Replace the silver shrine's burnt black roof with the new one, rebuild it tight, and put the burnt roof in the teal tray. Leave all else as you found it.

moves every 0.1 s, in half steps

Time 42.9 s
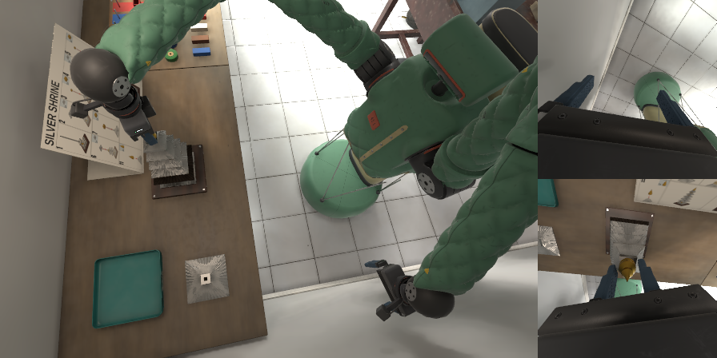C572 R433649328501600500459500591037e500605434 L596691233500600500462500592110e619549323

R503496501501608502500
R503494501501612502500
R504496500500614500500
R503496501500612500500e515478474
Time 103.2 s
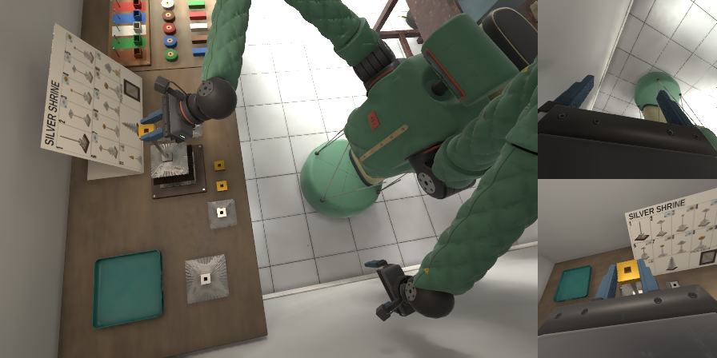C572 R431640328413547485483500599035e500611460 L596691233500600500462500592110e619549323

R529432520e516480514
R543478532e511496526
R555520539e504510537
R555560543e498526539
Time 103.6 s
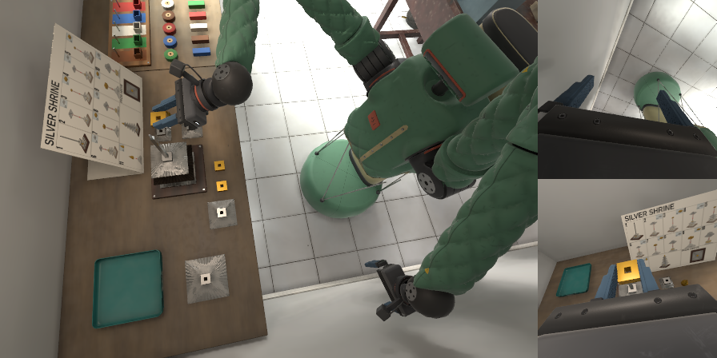C572 R441639335413547485483500598035e504609467 L596691233500600500462500592110e619549323

R553580540e493532535
R548594536e488540529
R546596532e486540523
R542598530e485540517
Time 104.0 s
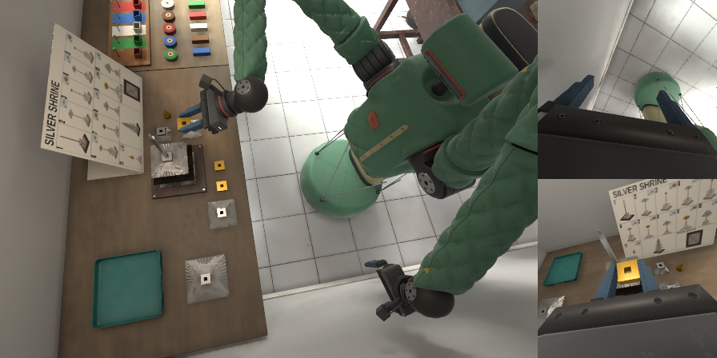C572 R449656341413547485483500599035e503616475 L596691233500600500462500592110e619549323

R539600528e482542513
R536598524e482544509
R535600523e480546506
R534602524e479548504
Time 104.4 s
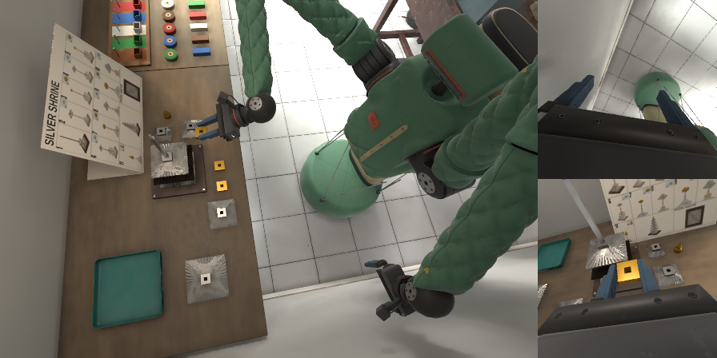C572 R458681348413547485483500599035e500624478 L596691233500600500462500592110e619550323

R531602523e478550499
R529602520e476552496
R528600518e476552492
R523596514e476552489
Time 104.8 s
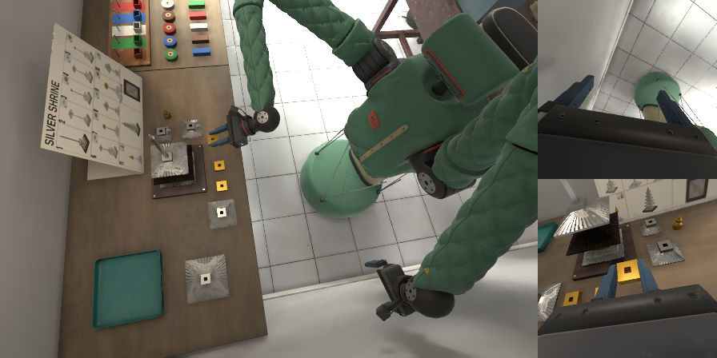C572 R463703352413547485483500599035e495634478 L596691233500600500462500592110e619549323

R515588509e479548485
R508568505e482540486
R506548501e485528488
R502522499
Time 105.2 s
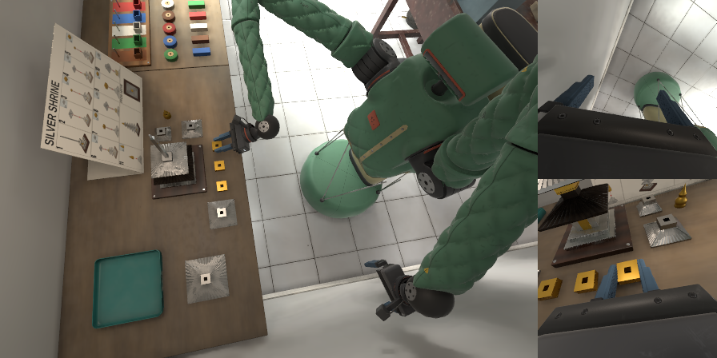C572 R465717353413547485483500599035e492642476 L596691233500600500462500592110e619549323

hold
hold
R503498501500500500519
hold
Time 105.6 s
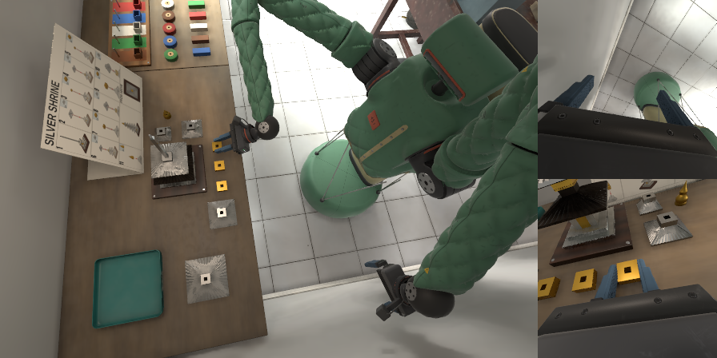C572 R465717353413547485483500599045e492642475 L596691233500600500462500592110e619550323

hold
hold
R503492498
R507478500
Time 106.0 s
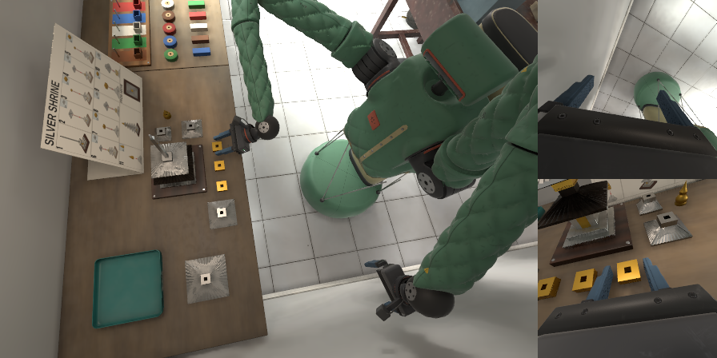C572 R465717353413547485483500599054e492642476 L596691233500600500462500592110e619550323

R512458500
R507430493e511468503
R498410485e514454500
R481404474e514454492
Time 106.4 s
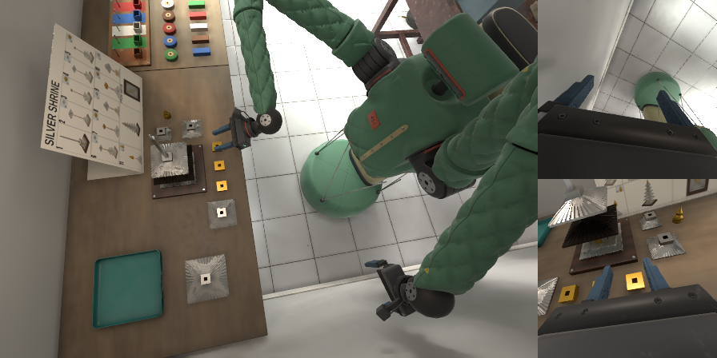C572 R465702352413547485483500599054e494636477 L596691233500600500462500592110e619549323

R466404465e510460486
R454414456e505466473
R446420451e499470465
R441428447e497474457
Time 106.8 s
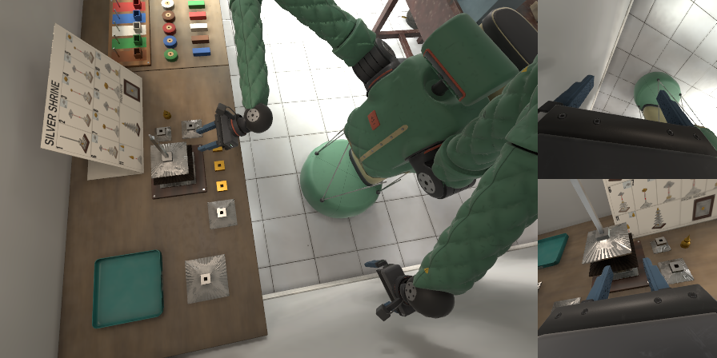C572 R454684342413547485483500599054e496627473 L596691233500600500462500592110e619549323

R438434442e493480450
R432450441e488490446
R428466441e485498441
R437500457e481514451
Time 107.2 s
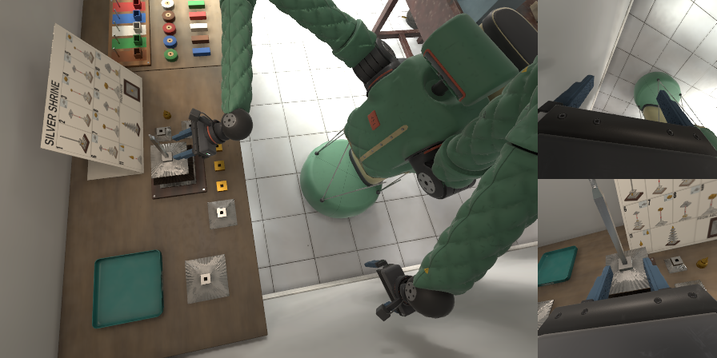C572 R439676330413547485483500599054e495623462 L596691233500600500462500592110e619549323

R448526474e479526463
R462536488e481530474
R475532494e486526481
R491520496
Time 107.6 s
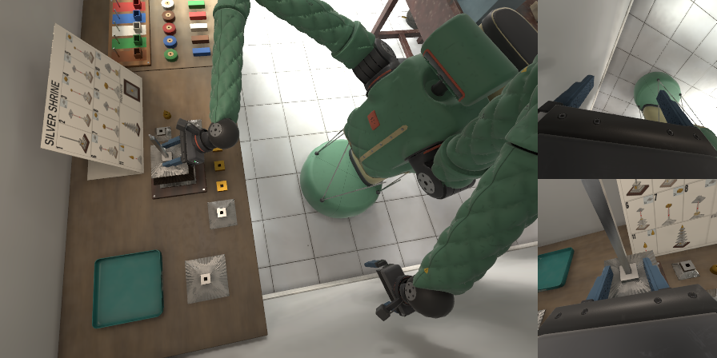C572 R431683327413547485483500599054e492627458 L596691233500600500462500592110e619549323

hold
hold
R502496499
R502496499500500500460
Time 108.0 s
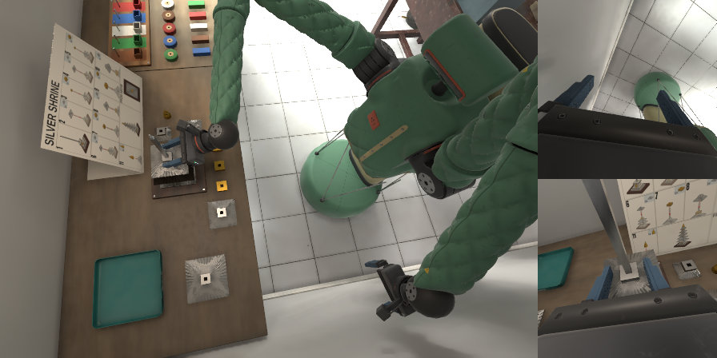C572 R431684327413547485483500599054e492628457 L596691233500600500462500592110e619549323

R502498499500500500460
R503496501501500502460
R503496501501500502469
R503494498500500500500
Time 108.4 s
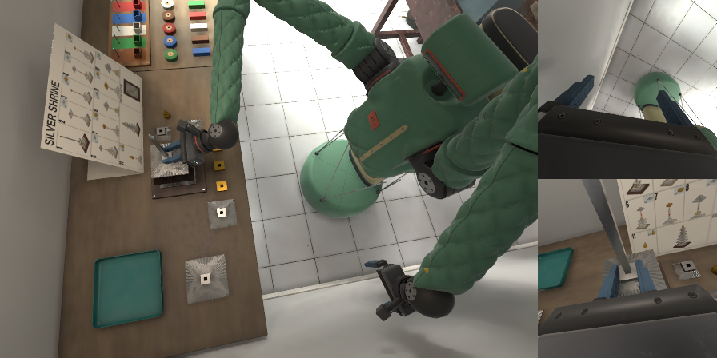C572 R431684327413547485483500599029e492628457 L596691233500600500462500592110e619549323

R502476499
R502454499
R503426501e511474498
R503404501e516464499
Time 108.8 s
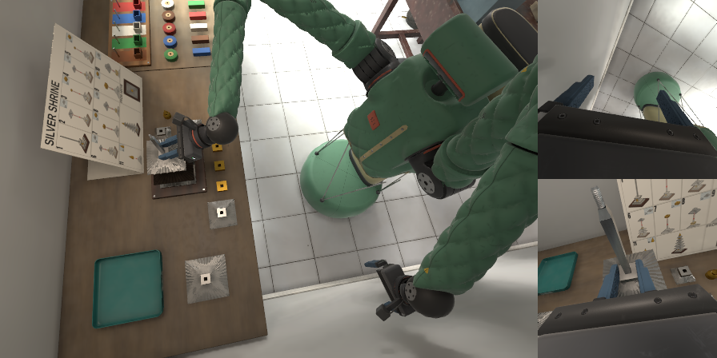C572 R431676327413547485483500599029e493624458 L596691233500600500462500592110e619549323

R503388498e518460498
R503388498e517464497
R503388498e518464496
R502386499e519464493
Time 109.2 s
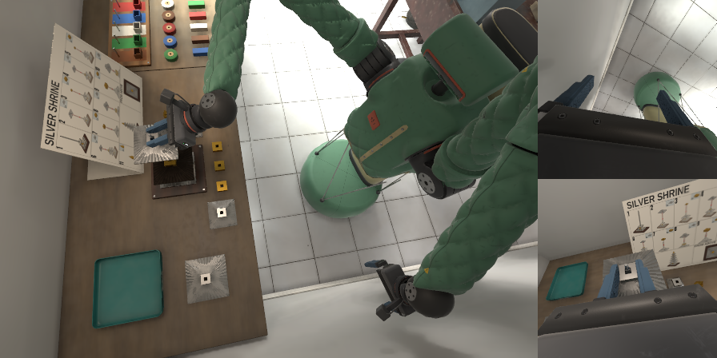C572 R431650327413547485483500599029e498615460 L596691233500600500462500592110e619549323

R503386498e518464491
R503386493e517466485
R502398480e511468469
R503416463e507472451
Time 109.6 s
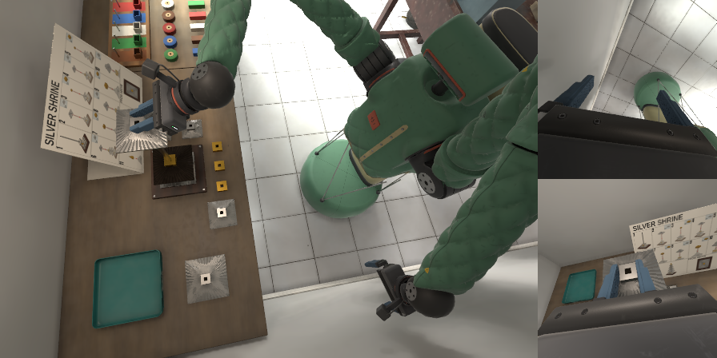C572 R431627324413547485483500599029e503606457 L596691234500600500462500592110e619549323

R506454442e499482434
R509496428e488498425
R512538424e480512423
R513566426e477522425
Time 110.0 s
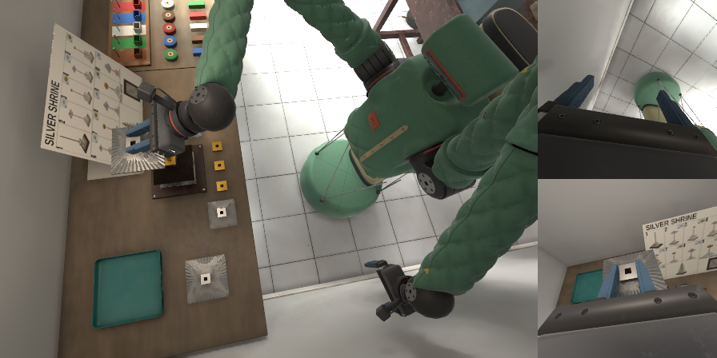C572 R432630310413547485483500599029e502604444 L596691233500600500462500592110e619549323

R515584434e475530430
R514588444e475534438
R514590451e475538440
R514594454e474544443
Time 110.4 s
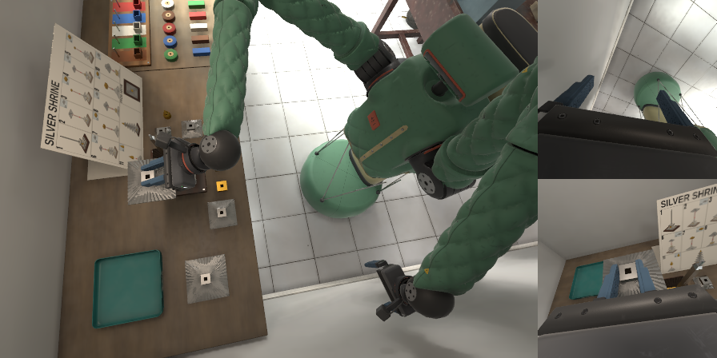C572 R434649298413547485483500599029e498609432 L596691233500600500462500592110e619549323

R512596459e476546447
R513598461e476548447
R511598465e477550448
R512600467e477554448
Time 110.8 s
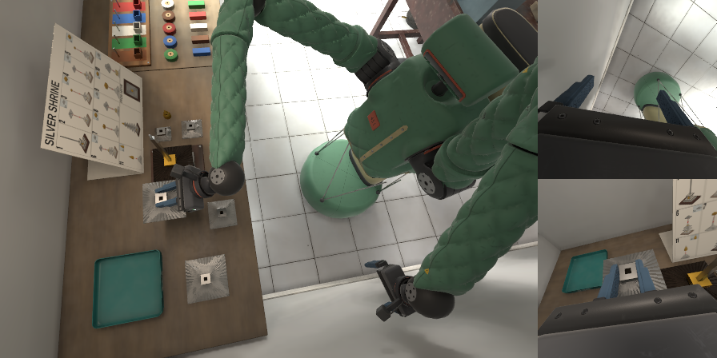C572 R437671289413547485483500599029e493617422 L596691233500600500462500592110e619549323

R511604472e478558450
R510602475e480558453
R509602480e481560458
R507602484e480564461
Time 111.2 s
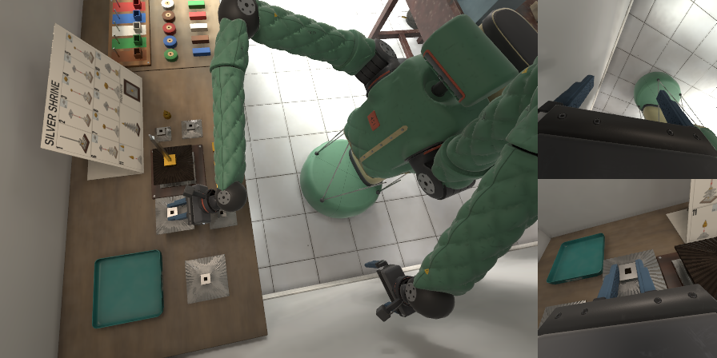C572 R438694284413547485483500599029e490628413 L596691233500600500462500592110e619550323

R505592490e483558466
R502580496e486552474
R503564501e488544481
R503542501
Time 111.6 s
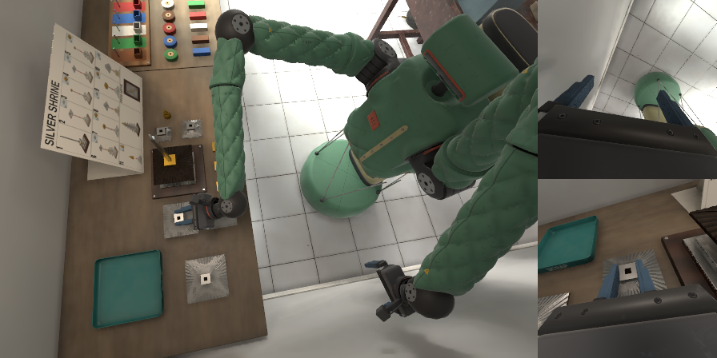C572 R438711283413547485483500599029e487637409 L596691233500600500462500592110e619549323

R504522502
hold
R501496502
hold
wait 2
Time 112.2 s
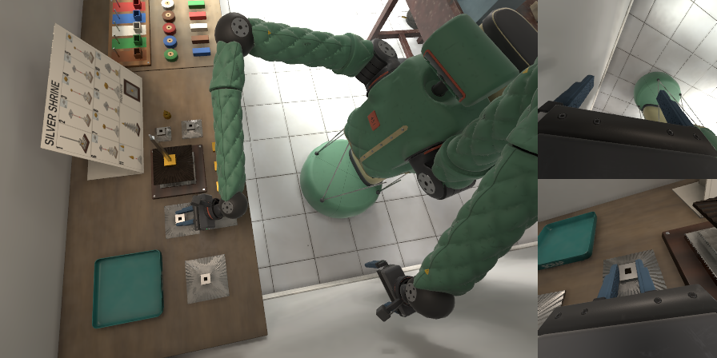C572 R439713283413547485483500599029e486639408 L596691233500600500462500592110e619549323

R500498504
hold
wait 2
R501498502500500500525
hold
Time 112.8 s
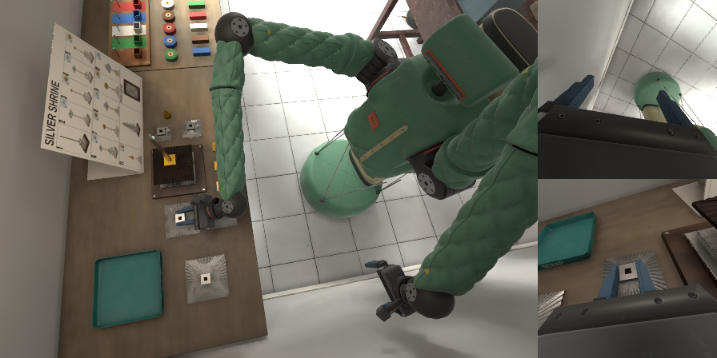C572 R438713283413547485483500599029e486640409 L596691233500600500462500592110e619549323

hold
hold
R501492502
R507478503
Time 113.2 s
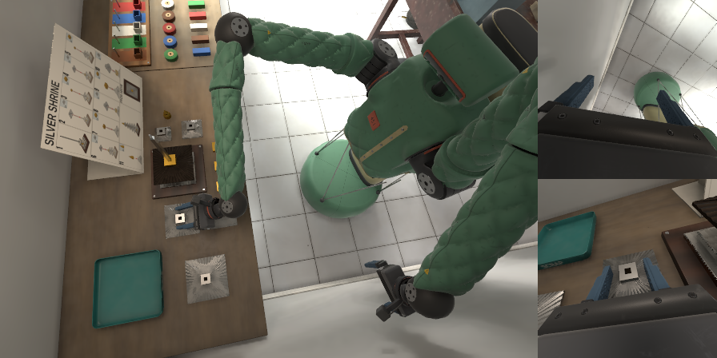C572 R438713283413547485483500599054e486639409 L596691233500600500462500592110e619549323

R513462506
R521440515e508470514
R530424529e510460527
R535422549e508460547
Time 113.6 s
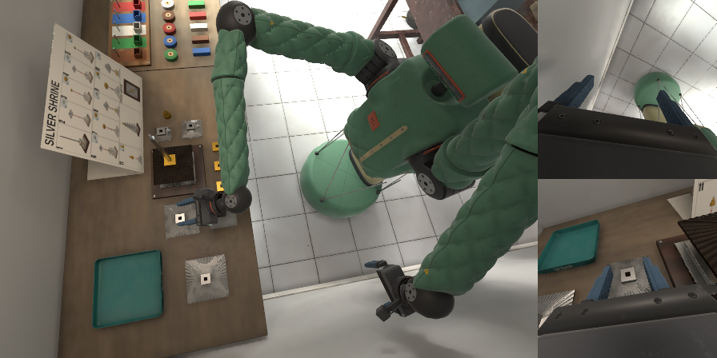C572 R442702286413547485483500599054e488632413 L596691233500600500462500592110e619549324

R534430566e506466562
R528440579e507468576
R522448585e509472579
R514452590e510478588
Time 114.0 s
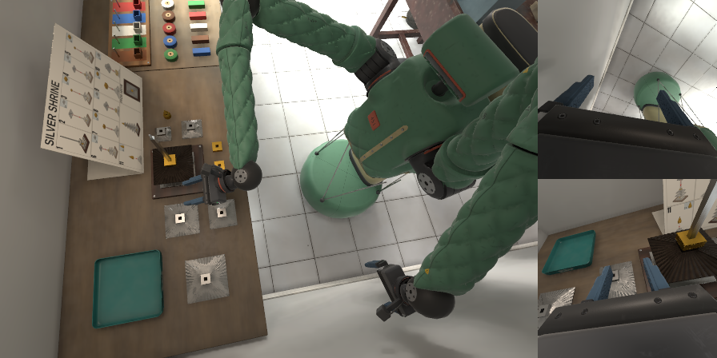C572 R449689301413547485483500598054e490623429 L596691233500600500462500592110e619549323

R504454594e511486592
R487462596e510496595
R470472592e510504591
R451490576e504516571
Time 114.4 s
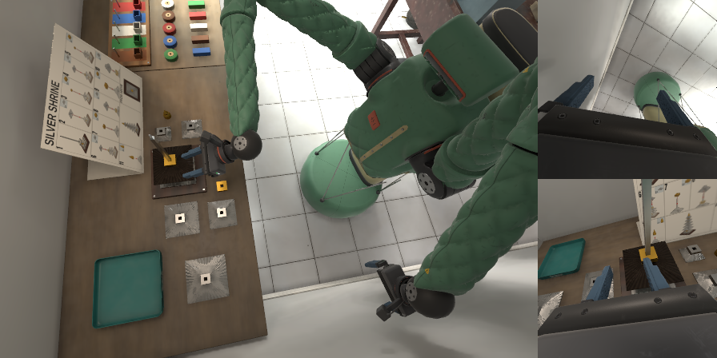C572 R446681321413547485483500599054e493621451 L596691233500600500462500592110e619549323

R440512552e495528545
R440532525e488534515
R450544507
R465540496
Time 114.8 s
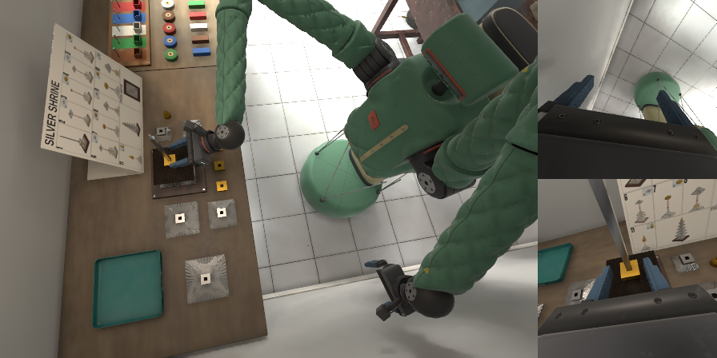C572 R434687328413547485483500599054e492626457 L596691233500600500462500592110e619549323

R478532495
R491514496
hold
hold
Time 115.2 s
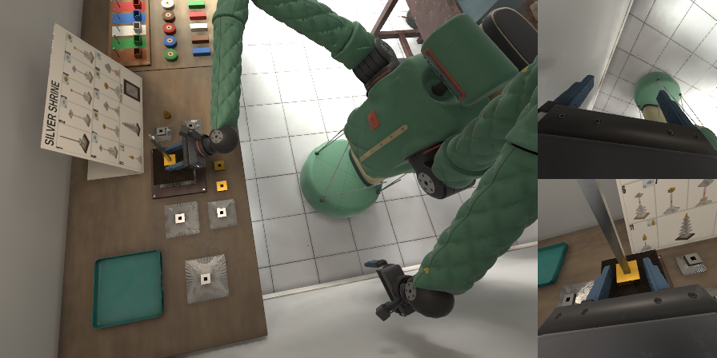C572 R430692328413547485483500599054e491629456 L596691233500600500462500592110e619549323

hold
hold
hold
R503498498
hold
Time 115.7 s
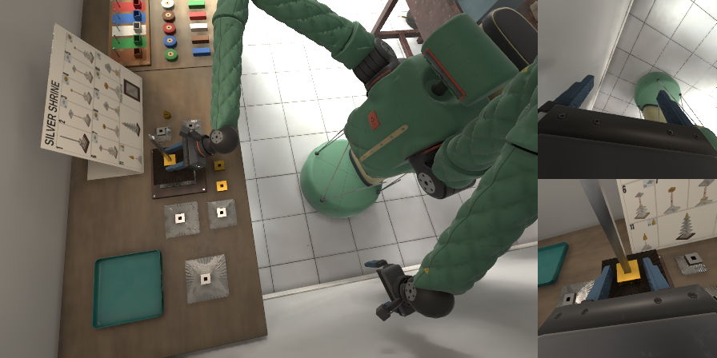C572 R431692327413547485483500599054e491629456 L596691233500600500462500592110e619549323

hold
R503496498
hold
hold
R502496499501500502460
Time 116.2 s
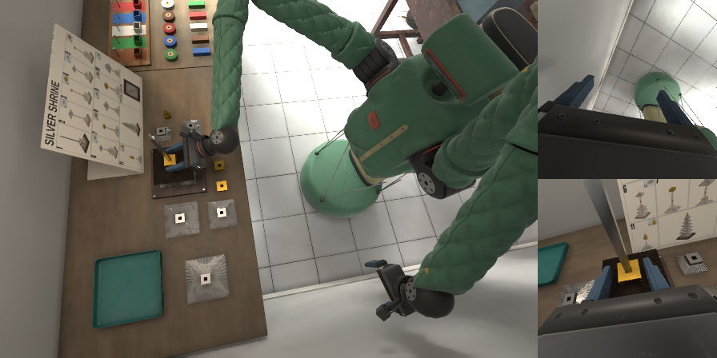C572 R431692327413547485483500599054e490629456 L596691233500600500462500592110e619549323

R502496499501500502460
R503498501500500500460
R503498501500500500460
hold
hold
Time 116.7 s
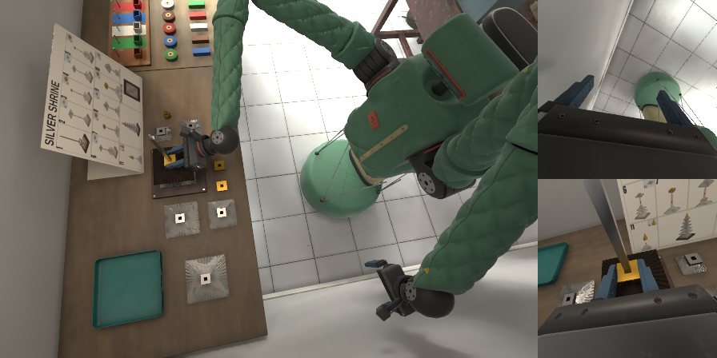C572 R431692327413547485483500599035e490629456 L596691233500600500462500592110e619549323

R502486499
R502468499e504488495
R502440499e511474498
R504414500e515466502
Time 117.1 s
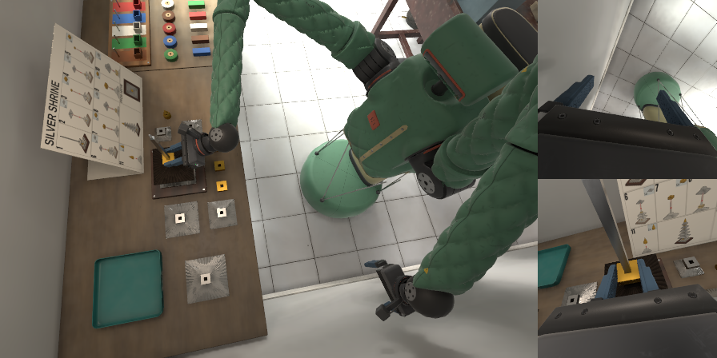C572 R431686327413547485483499599035e492626456 L596691233500600500462500592110e619549323

R504394500e518462503
R502386499e520460502
R502388499e519462500
R504388500e519464500
